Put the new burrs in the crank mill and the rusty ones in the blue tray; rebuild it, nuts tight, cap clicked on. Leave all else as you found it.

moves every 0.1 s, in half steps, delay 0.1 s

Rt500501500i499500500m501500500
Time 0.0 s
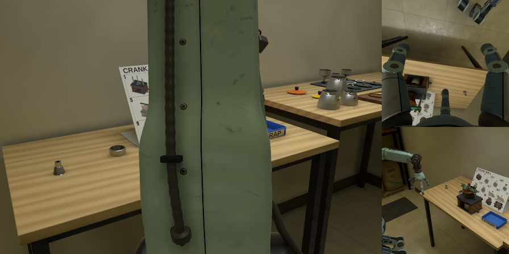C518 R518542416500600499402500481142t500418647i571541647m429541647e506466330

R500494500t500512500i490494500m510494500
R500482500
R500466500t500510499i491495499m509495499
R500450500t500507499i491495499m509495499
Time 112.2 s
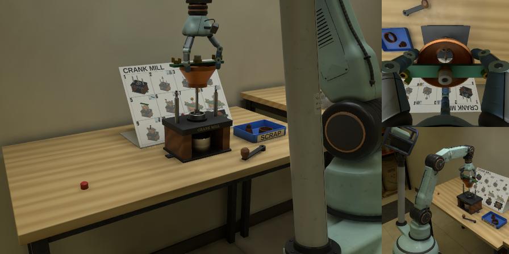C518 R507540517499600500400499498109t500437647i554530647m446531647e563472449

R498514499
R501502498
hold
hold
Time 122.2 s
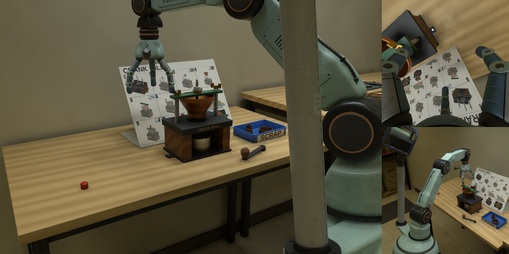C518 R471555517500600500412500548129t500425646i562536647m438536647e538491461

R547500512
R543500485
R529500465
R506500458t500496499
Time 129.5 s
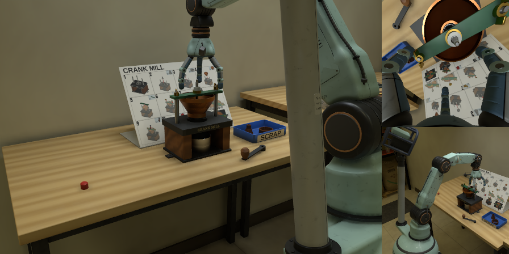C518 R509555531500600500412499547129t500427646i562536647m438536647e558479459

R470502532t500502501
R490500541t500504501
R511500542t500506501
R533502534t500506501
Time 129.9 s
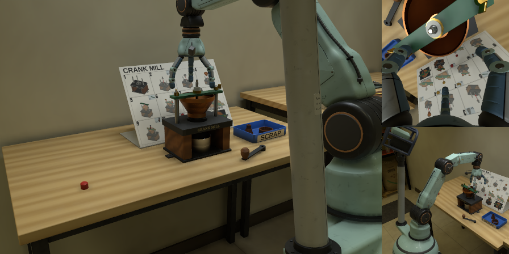C518 R502555536500600500412500548131t500424646i562536647m438536647e553484465

R545502517
R545500492
R536500470t500498500
R512500458t500496500
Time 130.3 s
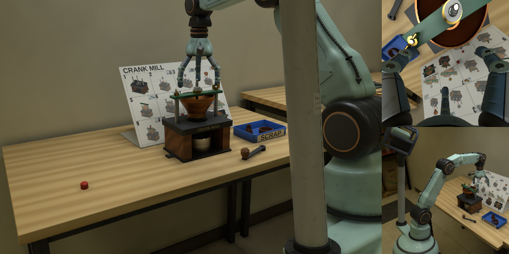C518 R510555539499600500412500548125t500432647i562536647m438536647e556483465

R492500457t500495499
R471500469t500495499
R456500485t500497499
R457500508
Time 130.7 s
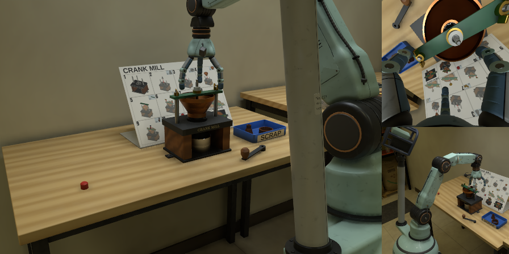C518 R510555531500600500412499547128t500427646i562536647m438536647e558479460

R466500526
R484500539t500504501
R507500542t500506501
R529502538
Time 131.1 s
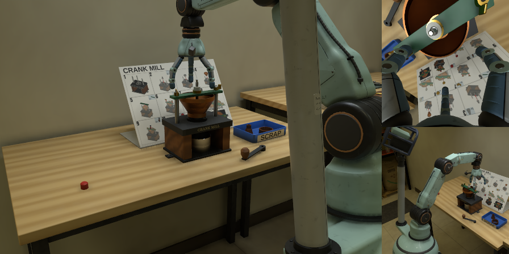C518 R502555535500600500412500548131t500423645i562536647m438536647e553484465

R543502521t500504501
R544500494
R536500474t500498500
R517500462t500496500
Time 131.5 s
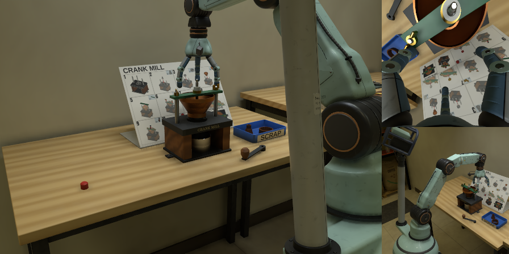C518 R510556539499600500412500548125t500432647i562536647m438536647e556483465

R496500456t500495499
R474500464t500495499
R462500481t500496499
R462500506
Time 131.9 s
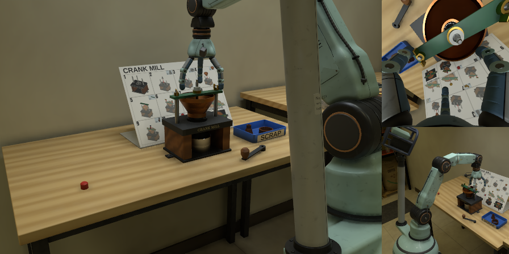C518 R510556532500600500412499547128t500427647i562536647m438536647e558479460

R469500523t500501500
R482500528t500504501
R495500528t500506501
R504502525t500507502
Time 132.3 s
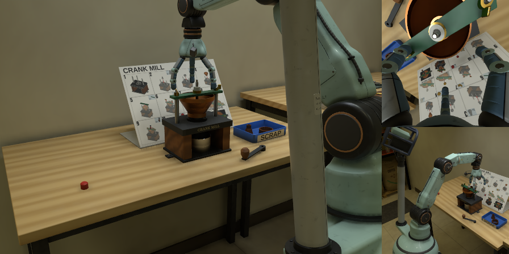C518 R503556534500600500412500548131t500422645i562536647m438536647e554483463

R511500525t500508502
R512502521t500506501
R510502514t500502500
hold
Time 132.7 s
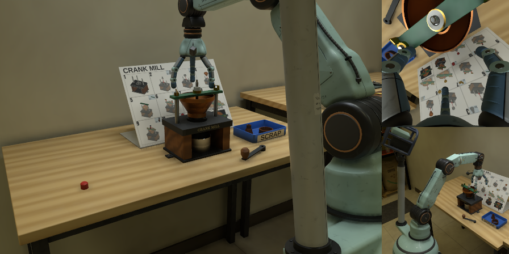C518 R504556538500600500413500549126t500430647i562536647m438536647e553485466

hold
Rt500497500
hold
R505500504t500503500i496497500m505498500
R500496500t500509499i490494500m510495500
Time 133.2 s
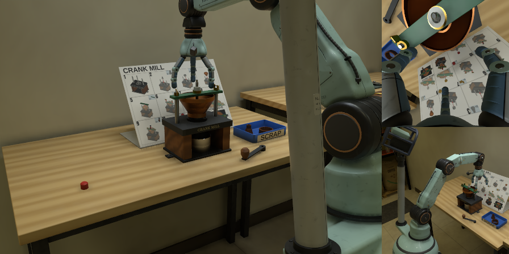C518 R504556538500600500413500549125t500432647i562536647m438536647e553485466

R495490496t500509499m510494500
R494482494t500507500i490495500m510494500
R497472497t500504500i490494500m510494500
R508456501500502500500t500504500i490494500m510494500
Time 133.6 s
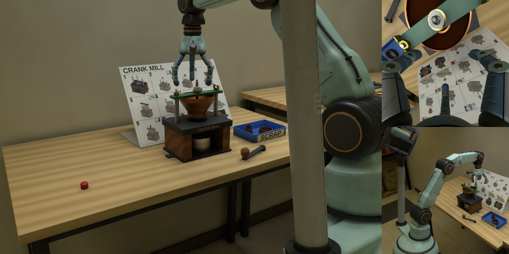C518 R503553537500600500412500548101t500441647i551529647m450529647e553485466

R523450500500510500500t500505500i490494500m510494500
R556466498500526500500t500507500i490494500m510494500
R585488498500540500500t500508500i490494500m510494500
R600502492500546500500t500508500i491495500m505497500
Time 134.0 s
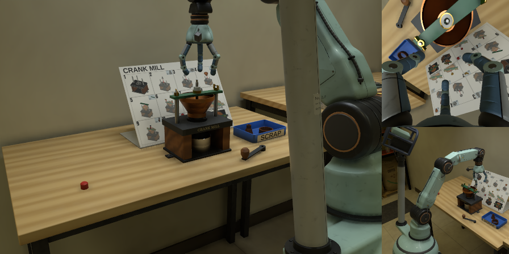C518 R512545537500600500420499559078t500448647i539522647m462522647e557482463

R601506484498544499500t500511500i495497500m505498500
R598506472498540499500t500512500i497498500m504498500
R595504463500536500500t500502499i495497499m506497499
R590506455501534498500t500507498i488493497m512493497
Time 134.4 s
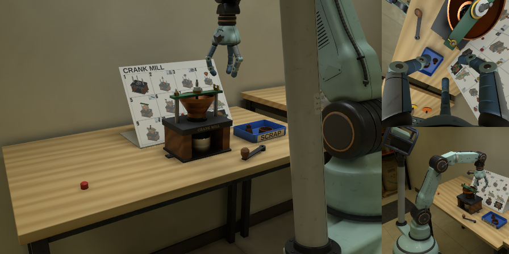C518 R534546533499600500443499582059t500461647i532518647m468519647e567473455

R585512449499530497500t500504499i496498499m504498499
R581526450498528499500t500511498i491495497m509495497
R576540452500526500500t500500501i506504501m494503501
R562558460501520498500m494503502
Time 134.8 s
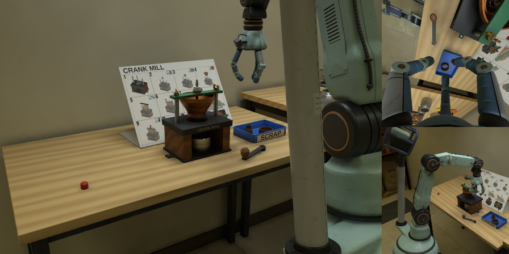C518 R552550522499600500463499593041t500468645i523513645m476514644e575466442

R551578469499516497500
R532590481498510499500
R518598489498506499500
R508600496
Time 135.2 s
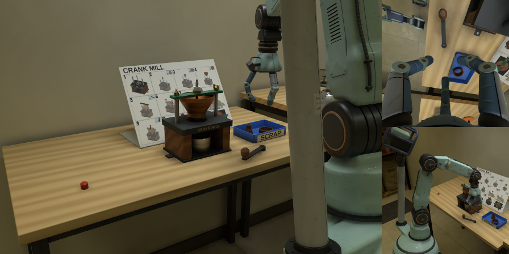C518 R562568516499600500473500596054t500464646i530518646m470517647e577465439

R501600498
R498592499
R500582500502500501500
R500558500
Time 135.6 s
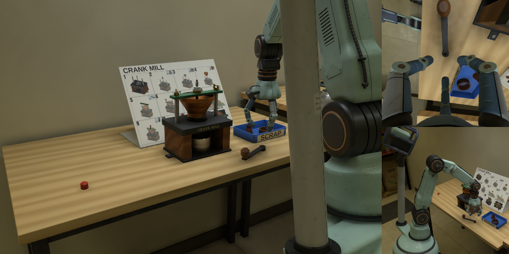C518 R563589516500600499474500596055t500464646i530518646m469518647e574469449

R500536500
R500516500
hold
hold
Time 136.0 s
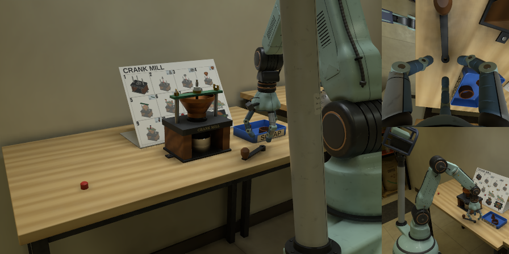C518 R563596516500600500474500596055t500464646i530518646m469518647e573472454

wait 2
R500510500t500505500i497498500m505497500
R499522502
R497534501t500505500i497498500
R498540499t500502500m503498499
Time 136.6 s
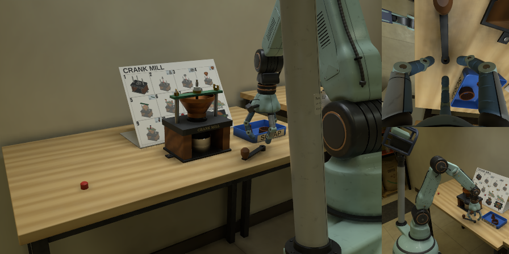C518 R563598516500600500474500596048t500468646i529517646m473516647e573472456

R500536500t500507498i491495498m509495497
R500524500t500503500i497498500m504498499
R500512500t500499501i500500501m498501501
hold
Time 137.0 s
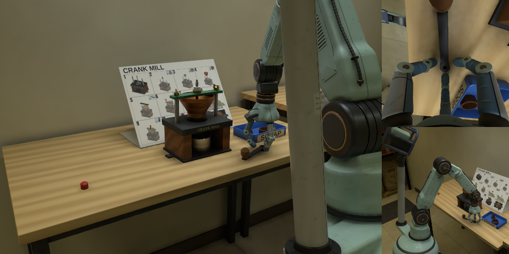C518 R562605516500600500474500596035t500474645i523513645m479512645e572475461

hold
Rt500499500m498501500
Rt500506500i496497500m504498500
hold
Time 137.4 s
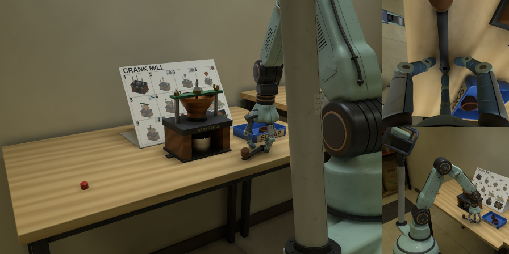C518 R562606516500600500474500596043t500470647i525515647m475514647e572475461

Rt500506500i495497500
Rt500506500i495497500m505497500
Rt500506500i495498500
Rt500506500i495497500m505497500
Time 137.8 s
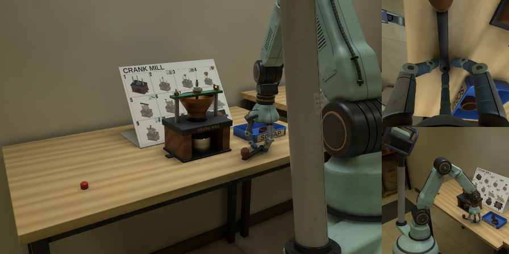C518 R562606516500600500474500596028t500479647i520511647m480511647e572475461

Rt500506500i495497500m505497500
Rt500506500i495497500m505497500
Rt500504500i497499500m505497500
Rt500500499i500500499m503499500
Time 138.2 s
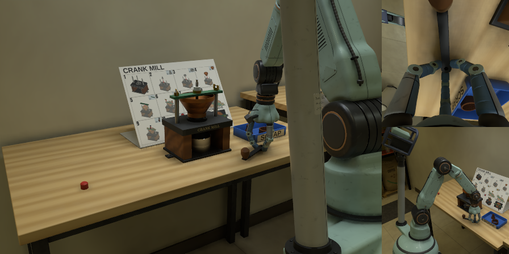C518 R562606516500600500474500596017t500485648i516509648m485509647e572475461

Rt500508496i491494495m508495496
Rt500514493i483489490m515491491
Rt500518491i477486486m519489487
hold
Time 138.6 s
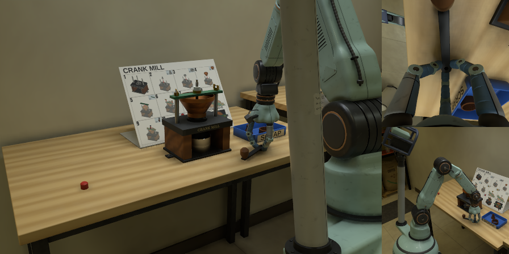C518 R562606516500600500474500596014t500486647i515509647m487507646e572475461

hold
R500488500i479487487
R500474500i480487487
R498450499500498500500
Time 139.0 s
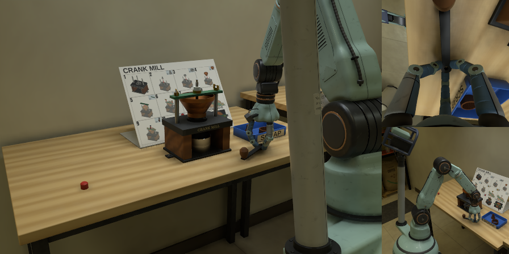C518 R562604516500600500474500596014t500486647i514509647m488507646e572475460

R496430499498496499500
R490412499498490499500
R481404500499484497500
R468400500499476497500
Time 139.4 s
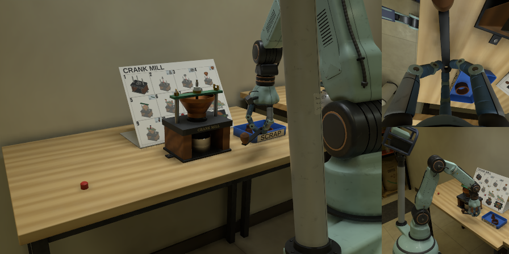C518 R561588516500600500468500595014t500486647i515508647m488507646e574470451

R460404499499468497500
R452412498497460497500
R441416499494452498500
R430422499494444498500
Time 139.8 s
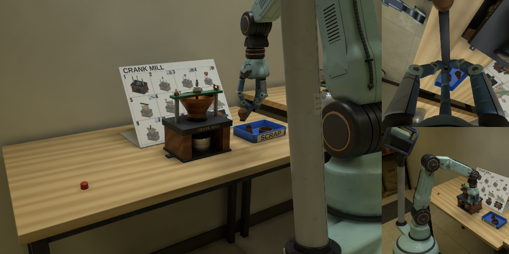C518 R551567515503600499444502583014t500486647i515508647m488507646e575466442

R427430498495438496500
R417436497493432496500
R414446498491430497500
R409452500490426499500
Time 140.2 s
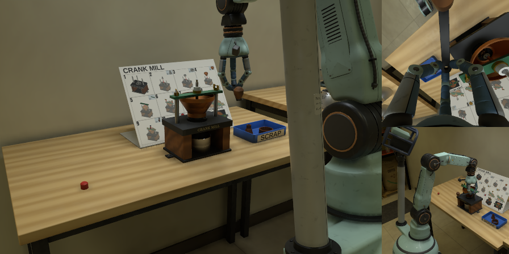C518 R534552515507600497412507547013t500486647i515508647m488507646e572467442

R409456500490426499500
R408456498490426499500
R408456498487426500500i479486487m517491490
R412464497487428500500
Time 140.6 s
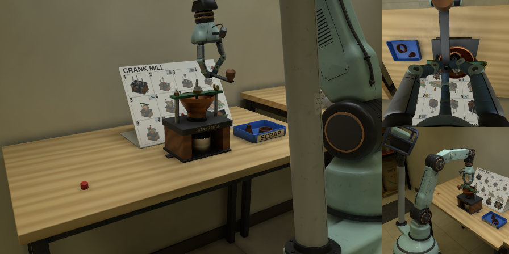C518 R514542514511599494401510491013t500486647i515508647m488507646e563472449

R424478499489438501500
R452498498494460500500
R481516500497484501500
R496514501
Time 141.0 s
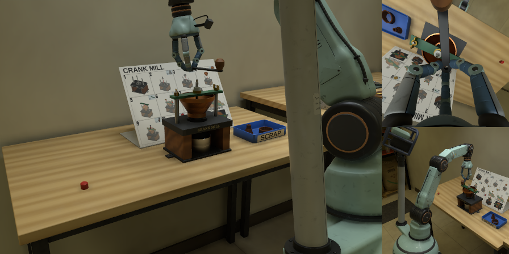C518 R501539514514599492412509454014t500486647i515508647m488507646e553479456

R500506500
hold
hold
R513504506500498500500
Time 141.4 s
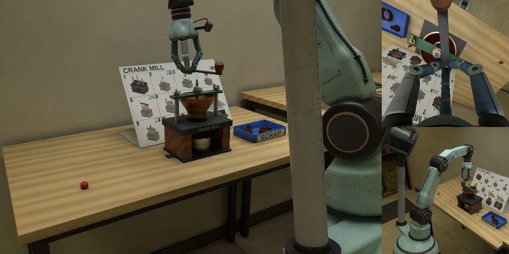C518 R500540514513599492412508454014t500486647i515508647m488507646e552479456

R523508512
R528512516501496503500
R526516515501496503500
R518520510
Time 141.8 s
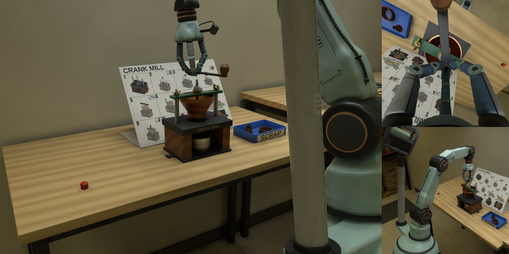C518 R505543517512599493413507452014t500486647i515508647m488507646e555478455

R507524504
R502526501
R500524500
R500524500
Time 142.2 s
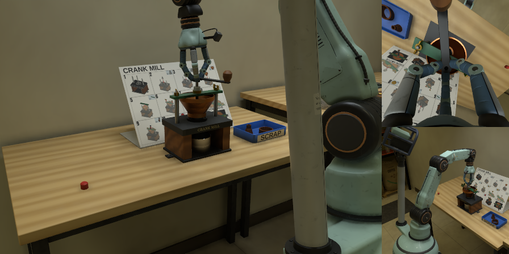C518 R507548518512599493413507452014t500486647i515508647m488507646e556477456

R497520501
R500512500t501517491i478486486m516490491
R500504500
Rt501517491
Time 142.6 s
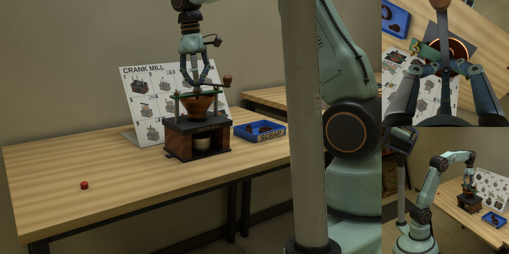C518 R507551518512599493413507452014t500486647i515508647m488507646e555478456

Rt501517491m516490490
Rt501513493i483489490m512492493
Rt500504498i494496497m504497498
R500496500t500499500i501500500m499501500
R500486500t500497500i503502500m497502500
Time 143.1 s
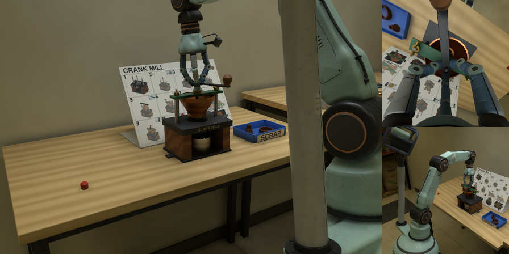C518 R507551518512599493413507452014t500486647i515508647m488507646e555478456

R500474500t500496500i504502500m496503500
R499448497t500483499i513508499m486508500
R492432493t500481500i514509500m484509501
R469448473501498503500i511507500
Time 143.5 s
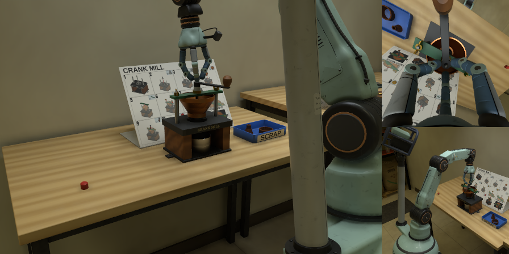C518 R507545518512599493413507452028t500478647i521511647m482511646e556477455

R445478451i505503500
R432508441501500503500
R430530440
R430540440501500504500
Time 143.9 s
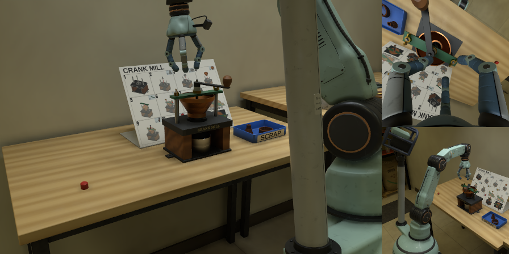C518 R496539509511599494413507451055t500464647i531518647m470518647e553477452

R430544438501500504500m499500500
R431542436501500504500
R430540438502500505500
R430540440502500505500
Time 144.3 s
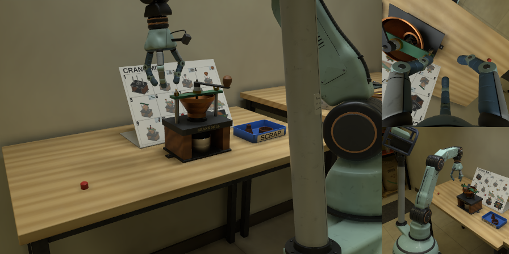C518 R481548495509600496413505451055t500464647i531518647m469518647e548478449

R428542439501500504500
R430542440501500504500
R432542439501500504500
R430540438501500504500
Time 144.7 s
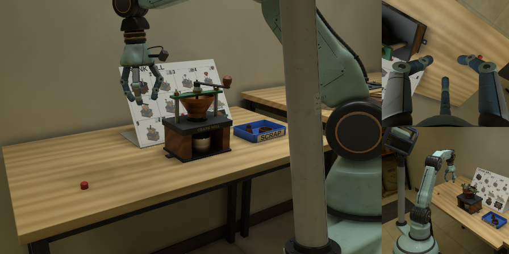C518 R466557481506600497413504451056t500464647i531518647m469518647e540481446

R430540440501500504500
R428542437501500504500
R430542438502500505500
R434546441502500505500
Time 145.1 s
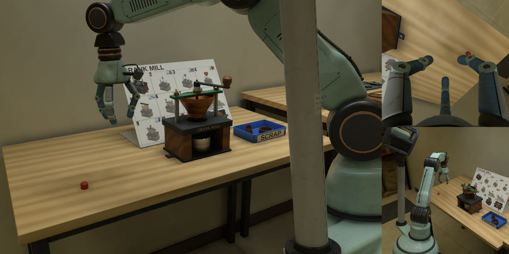C518 R450566468504600498413502451056t500464647i531518647m469518647e530487443

R437552444501500504500
R444564453501500504500
R454576461
R467580472
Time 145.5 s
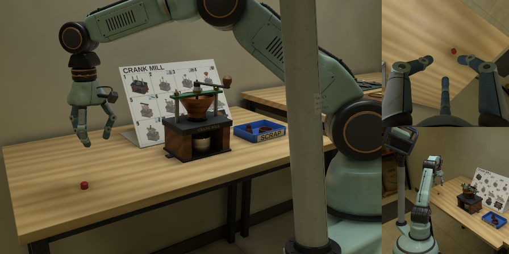C518 R436578456501600500413501451056t500464647i531518647m469518647e519496439

R481578483
R492558493
R499536497
R500516500
